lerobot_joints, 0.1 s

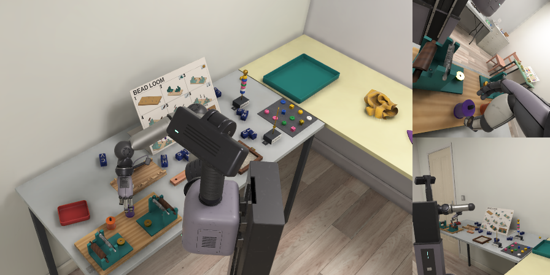R joints 142 87 26 125 -59 -63 -71, 331 -195 885, 0 0 -100, -11 99 0, 46, tips 12 10 105, 20 68 106, 6 68 105, -8 34 55. Torso joints 740. Base. Camera 105 845 2210, -2 -73 -68, -100 -3 7
{"j1.pos": 141.9, "j2.pos": 86.9, "j3.pos": 26.5, "j4.pos": 124.8, "j5.pos": -59.3, "j6.pos": -63.0, "j7.pos": -71.4, "grip.pos": 57, "thumb_x.pos": 12.2, "thumb_y.pos": 10.1, "thumb_z.pos": 104.6, "index_x.pos": 19.8, "index_y.pos": 68.2, "index_z.pos": 105.6, "middle_x.pos": 5.5, "middle_y.pos": 68.4, "middle_z.pos": 105.3, "ring_x.pos": -8.3, "ring_y.pos": 33.6, "ring_z.pos": 54.9, "t1.pos": 740.4, "forward.pos": 0.0, "left.pos": 0.0, "turn_left.pos": 0.0}

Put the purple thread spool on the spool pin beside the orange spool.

{"j1.pos": 147.8, "j2.pos": 88.8, "j3.pos": 30.9, "j4.pos": 125.7, "j5.pos": -56.6, "j6.pos": -71.2, "j7.pos": -66.2, "grip.pos": 56, "thumb_x.pos": 12.3, "thumb_y.pos": 9.6, "thumb_z.pos": 104.6, "index_x.pos": 19.8, "index_y.pos": 68.4, "index_z.pos": 105.7, "middle_x.pos": 5.5, "middle_y.pos": 68.5, "middle_z.pos": 105.3, "ring_x.pos": -8.3, "ring_y.pos": 33.5, "ring_z.pos": 55.5, "t1.pos": 740.4, "forward.pos": 0.0, "left.pos": 0.0, "turn_left.pos": 0.0}
